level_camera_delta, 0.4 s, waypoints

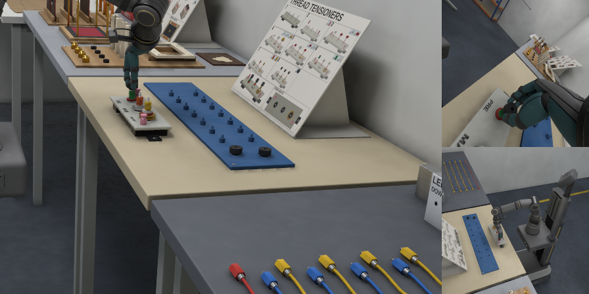R -170 400 1647, 0 100 0, -28 0 96, 18, tips 13 22 104, 21 52 106, 5 52 105. Base. Camera 470, 3 31 95, 100 -8 0

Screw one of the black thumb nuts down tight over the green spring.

R500501500500533500485t502517495i498491497m500494497 B500500500
